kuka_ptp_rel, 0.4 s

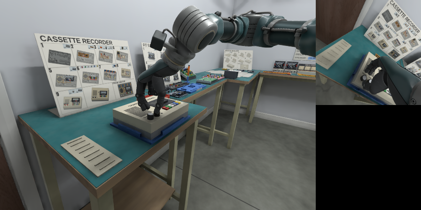R joints 101 37 -97 127 60 -82 89, 465 -14 98, -1 0 -100, 100 8 -1, 25, tips 15 26 124, 24 67 125, 6 67 125, -10 40 66, -22 39 59. Torso joints 555. Base. Camera 180 279 253, 62 -70 -34, -74 -67 3

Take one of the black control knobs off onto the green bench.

PTP_REL {A1 -2.17, A2 0.02, A3 -1.31, A4 0.29, A5 -3.35, A6 0.67, A7 1.09}
GRIP(27.9)
SET_thumb({thumb_x 0.1, thumb_y -3.2, thumb_z 0.2})
SET_index({index_x 0.1, index_y 2.4, index_z 0.0})
SET_middle({middle_x 0.0, middle_y 2.7, middle_z 0.1})
SET_ring({ring_x 0.0, ring_y 0.1, ring_z 1.2})
